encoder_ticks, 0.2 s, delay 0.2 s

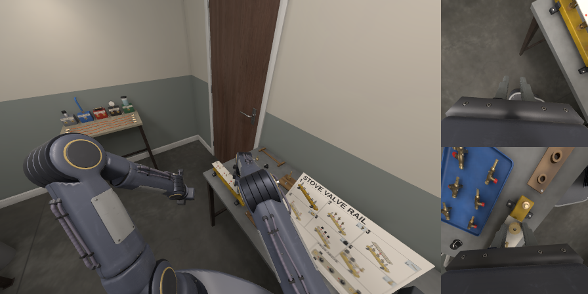R joints -43 78 -42 58 27 62 109, 573 47 95, -1 0 -100, -99 11 1, 33. L joints 26 23 15 128 -86 25 77, 415 297 132, 35 10 -93, 26 -97 0, 24. Torso joints 573. Base. Head 15 39. Camera 56 24 798, 75 20 -63, 26 -97 0
1564,2935,1571,2710,2354,2754,3288,33,2343,2308,2221,3505,1074,2328,2925,24,573,0,0,2048,2218,2487

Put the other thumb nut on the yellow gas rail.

1562,2933,1570,2708,2353,2760,3292,31,2343,2308,2221,3505,1074,2328,2925,24,572,0,0,2048,2218,2487
